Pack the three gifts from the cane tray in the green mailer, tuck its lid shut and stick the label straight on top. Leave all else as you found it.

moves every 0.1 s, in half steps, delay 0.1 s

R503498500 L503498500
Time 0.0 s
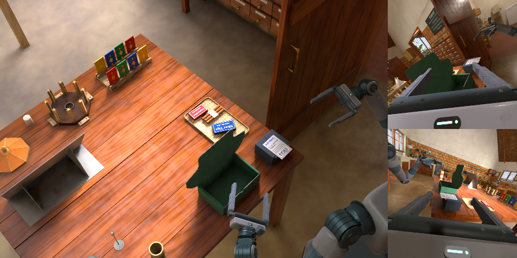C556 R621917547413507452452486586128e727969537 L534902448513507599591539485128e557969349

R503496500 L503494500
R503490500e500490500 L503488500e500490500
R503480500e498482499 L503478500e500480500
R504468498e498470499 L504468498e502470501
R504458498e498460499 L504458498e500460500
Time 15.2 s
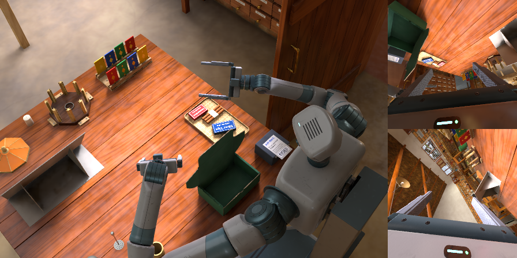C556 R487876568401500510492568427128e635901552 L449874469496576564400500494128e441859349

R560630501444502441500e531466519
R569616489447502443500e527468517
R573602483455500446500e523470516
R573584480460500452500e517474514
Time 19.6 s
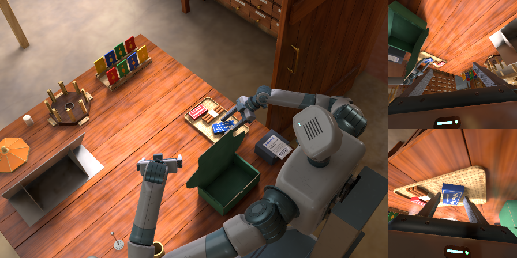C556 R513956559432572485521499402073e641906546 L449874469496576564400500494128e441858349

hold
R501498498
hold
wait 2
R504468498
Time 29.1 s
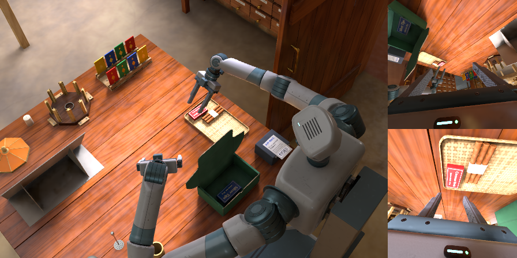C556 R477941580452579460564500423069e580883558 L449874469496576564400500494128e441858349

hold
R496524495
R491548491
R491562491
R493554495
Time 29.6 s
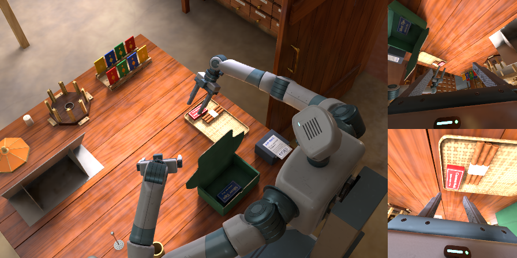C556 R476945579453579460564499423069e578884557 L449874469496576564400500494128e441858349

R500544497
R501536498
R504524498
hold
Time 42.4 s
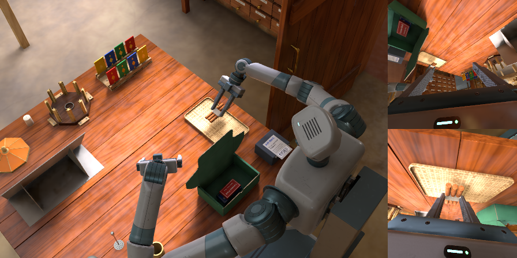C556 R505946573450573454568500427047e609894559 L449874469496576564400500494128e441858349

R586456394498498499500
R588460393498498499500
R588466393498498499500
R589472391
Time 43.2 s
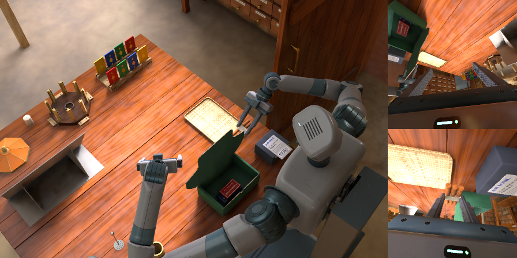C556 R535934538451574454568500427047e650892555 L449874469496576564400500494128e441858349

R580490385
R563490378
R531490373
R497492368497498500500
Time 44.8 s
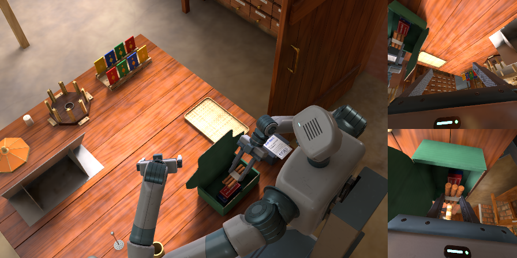C556 R522933479450572452569500428047e630917535 L449874469496576564400500494128e441859349

R484522481
R468546465
R464564460
R474566472
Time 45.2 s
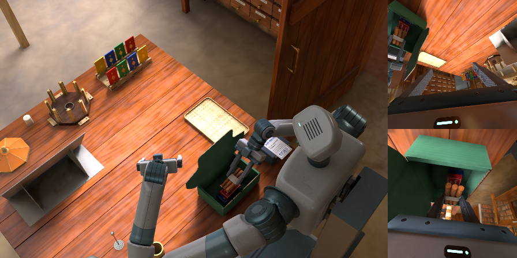C556 R518937475451572451570499428047e628919532 L449874469496576564400500494128e441859349

R488556486
R496542495502502501515
R503524500
R503510500500500500500
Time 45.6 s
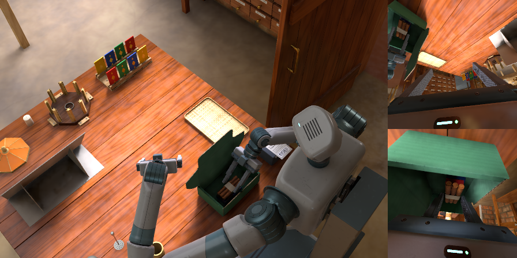C556 R515947472450572452569500428062e627923527 L449874469496576564400500494128e441859349

hold
hold
hold
R511464508
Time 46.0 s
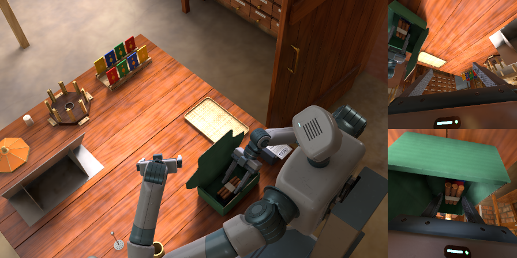C556 R515948472450572452569499428062e628923527 L449874469496576564400500494128e441859349

R518430515
R526402523e491478538
R526404523
R520432517
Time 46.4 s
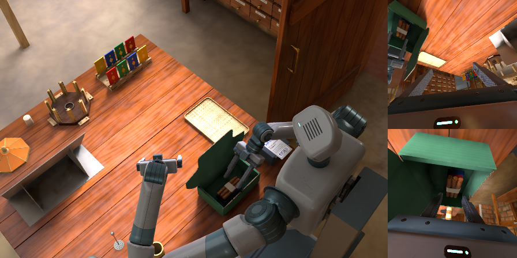C556 R518936475450572452569500428062e627920530 L449874469496576564400500494128e441859349

R511464508
hold
hold
hold
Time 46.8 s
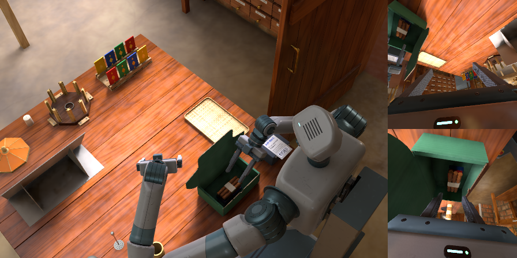C556 R520930477450572452569500428062e626918534 L449874469496576564400500494128e441858349

hold
B494501499
B482503496
B469505493
B459507490
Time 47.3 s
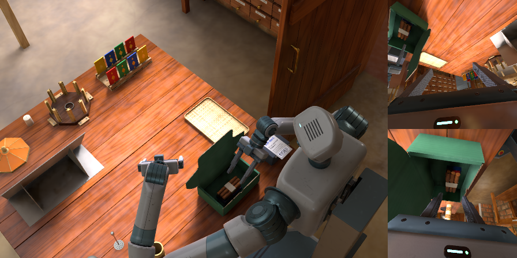C556 R522931475450572452569499428062e628918531 L451875467497577564400501495128e443858348

B449509488
B442510486
B438510485
B437511484
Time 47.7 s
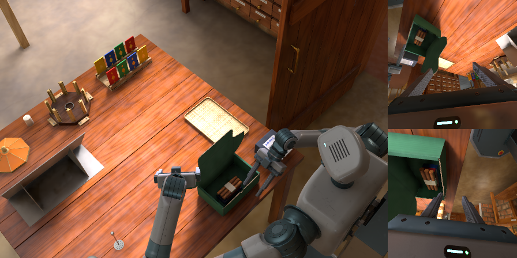C556 R540930458448572454566499425062e645918514 L469874453499576565400500498128e453858336

B437511485
B440510486
B447509487
B455508489
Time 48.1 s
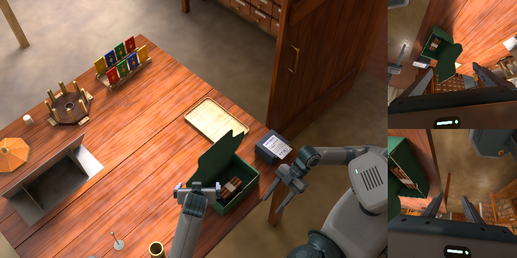C556 R558930439446572456563500422062e666918490 L487874438502576565400500503128e467858322

B466506491
B478503494
B490501498
hold
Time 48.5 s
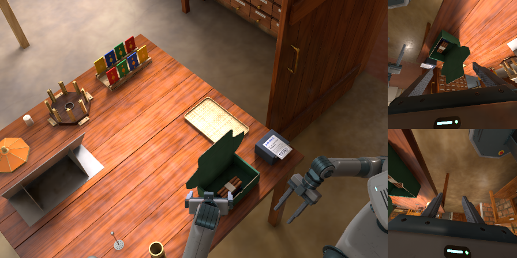C556 R567930430445572458561500421062e678918476 L496874430503576565400500505128e474859313

hold
hold
hold
hold
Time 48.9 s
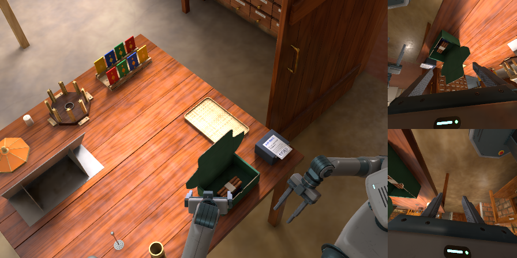C556 R566930431445572457561499421062e678918476 L495874431503576564400500505128e474859313

hold
hold
hold
hold
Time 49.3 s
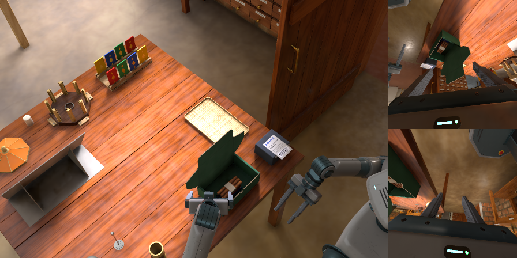C556 R567930430445572457561499421062e678918475 L495874430503576565400500505128e474858312

hold
hold
R494488540500498500497 L483522517500516500484
R482478581500498500496 L465548536500532500469
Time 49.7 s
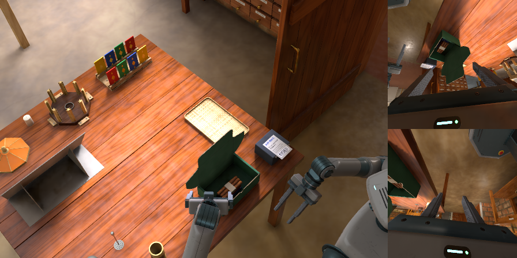C556 R567930430445572457561499421062e678918475 L495874430504576565400500505128e474858312

R476468615500496500500 L447568551501542498500
R473466623500496500500 L444572556503546500484
R473464623e477452560 L443572553504546501500
R475464619503496500496e473456552 L446570550504546501484
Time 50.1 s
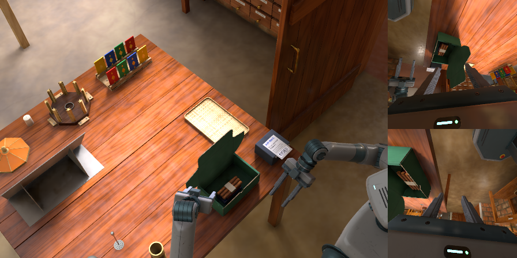C556 R562925449447572456563499422058e676911485 L486885439520576562405501530081e475863316

R475464619 L446570550503546500500
R475464619503496500500 L446570550502546501485
R474466621 L446570550502546501500
R474466621500496500497 L448568549503544502494
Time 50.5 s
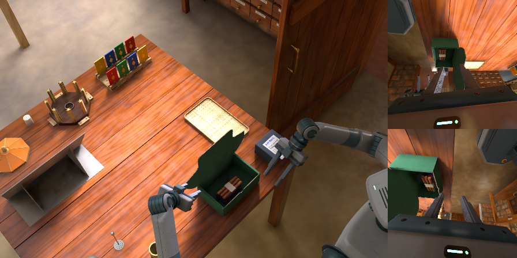C556 R557920469448573456565500424054e672903494 L476898447537575555417501555050e475869329

R475466619500496500500 L453564553503534502500
R475464619503496500500 L460560553502524501500
R475464619503496500500 L474542540500512503500
R475464619503498500496
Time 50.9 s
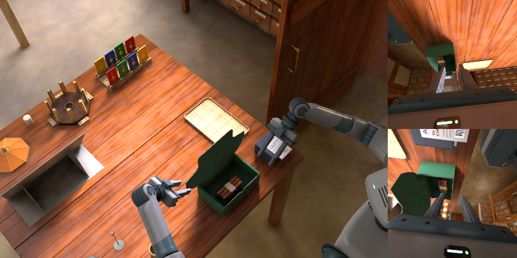C556 R552914490450573454567499426051e665895501 L468909456549573547430501571044e477871348

R475464619503498500500
R474464616503498500500
R473468618503496500500
R468476615
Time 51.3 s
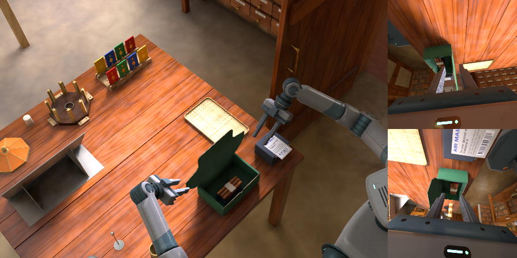C556 R547908511451574453569500427047e656886507 L467911458548574547430500572044e477871353

R457504592503498500500
R449530562503500500497
R459534530503500500500
R478520511
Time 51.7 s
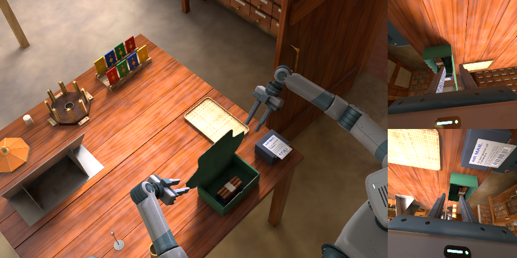C556 R540909526452574452570499429044e642877510 L467911458548574547430500571044e477871353

hold
hold
hold
hold
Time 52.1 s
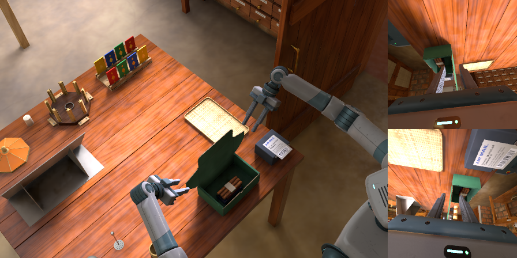C556 R538911527452574453570500428044e639876510 L467911458548574547430500571044e477871352

R501500498
L501498498
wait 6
R503496500
hold
hold
R485522480500500500496 L518522510500500500496
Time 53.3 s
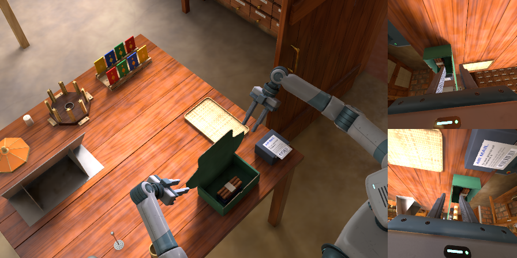C556 R538911527452574453570500428044e639876509 L467911458548574547430500571044e477871353

R470544462500500500482 L531544522500500500482
R465554456 L538554529
R471542468 L529544525
R484526481 L518524515
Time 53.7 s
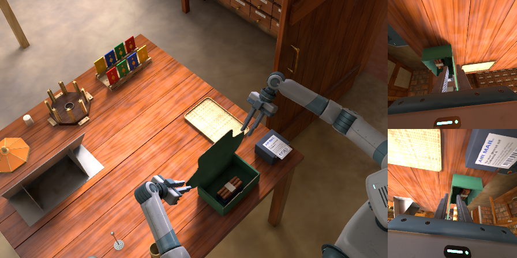C556 R534917523452574453570500428026e637880507 L470917461548574547430500572026e479875354

L511510505
hold
R502498497500500500474 L504498498500500500474
hold
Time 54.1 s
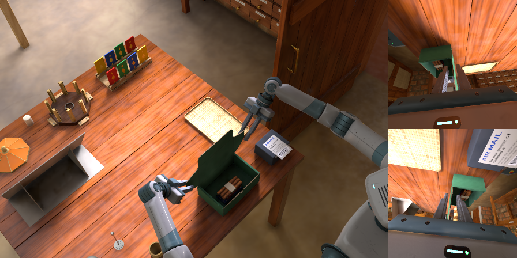C556 R532920520452574453570500428026e635882506 L473920463548574547430500571026e480876356

hold
hold
hold
hold
R507498493500514500500 L507498493500486500500
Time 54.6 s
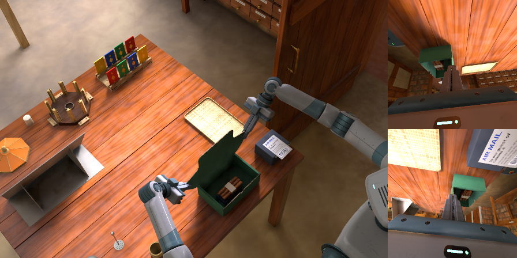C556 R532920520452574453570500428002e635882506 L473920463548574547430500571002e480877356

R512498486500530500500 L512498489500472500500
R515498482502542501500 L519498484500460500500
R518498478502544501500 L521498483500456500500
R515498479500544500500 L523498484500456500500
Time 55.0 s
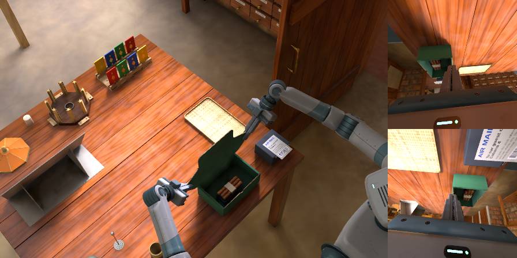C556 R533920519446574461559500419002e643887505 L474920462541574553421500562002e480879348

R512498479500544500500 L524500487500456500500e502510438
R511500478502544501500 L524500487502456501500e503508443
R512500476502544501500 L525500488502456501500
R510500475502544501500 L527500490502456501500
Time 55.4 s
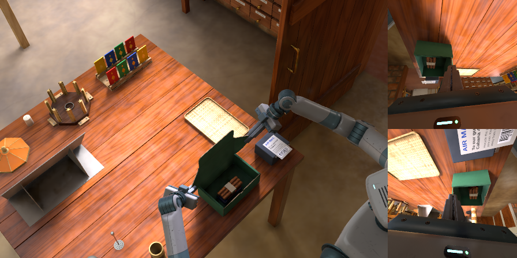C556 R535920515437574477536501407002e654894502 L477920460525574563408499538002e481882335

R508500474500544503500 L527500490502456501500
R508500474502544504500 L527502492503458502500
R507502473504544505500 L526502494503458502500
R504502473504544505500 L528504495505458503500
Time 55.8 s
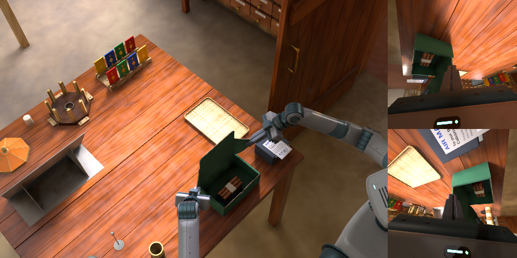C556 R536921511431573495510503400002e661900497 L482921458506573569401497512002e483885328

R502502472503544507500 L529504496506456502500
R502504472504542508500 L528504498508456503500
R501504474504542508500 L528506498508458503500
R500506473505542511500 L529506501509458504500
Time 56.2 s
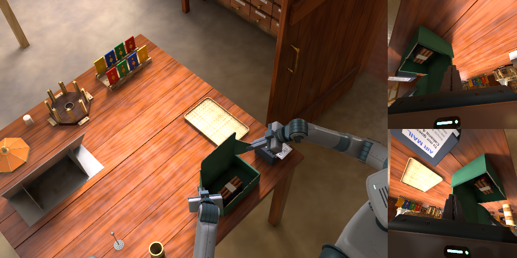C556 R537921507430569516482505402002e661909489 L486921458486569571401495485002e489894327

R500506473505544511500 L529506501510458502500
R498506472504544512500 L529508501512456504500
R497508473505542513500 L528508502513458502500
R497508473504542515500 L528510502515458503500
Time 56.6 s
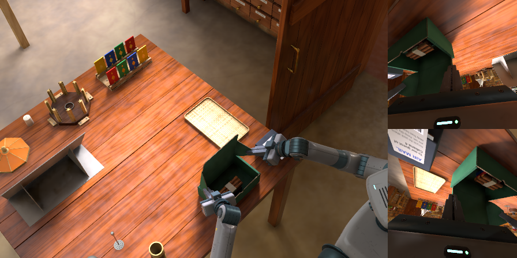C556 R536922502432564536457505410002e657919476 L491922458466564569409495460002e499906332

R496510475506542516500 L528510505517458504500
R494510474506542519500 L528512505519458504500
R496512475507540522500 L527514504521460505500
R502518480514528525500 L523520499525472513500e578548496
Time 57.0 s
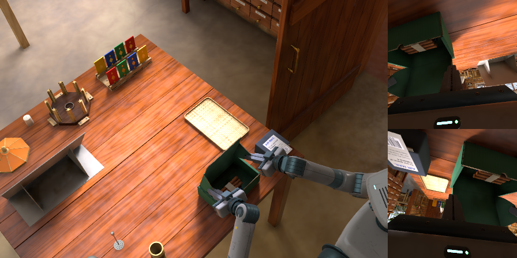C556 R535924498438556555435502424002e651928458 L495924459447556564422498437002e514918339

R510526482524514529500 L520526492531486522500e564536457
R515532486531504532500 L516534487534496529500e554528430
R516534484534502531500 L516536484534500531500
R514532488531500529500e560516442 L512534486530500531500
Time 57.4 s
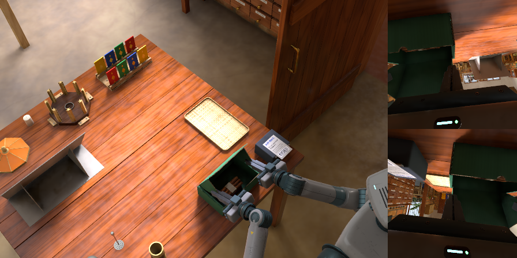C556 R536928495437538568426498433002e657933444 L498928458434538564431502428002e527926335

R510530490529500525500e542512447 L511532488526500526500
R507522493519500518500 L510524492519500518500
R505514496512500511500 L508516496512500511500
R502506497 L507508497505500506500
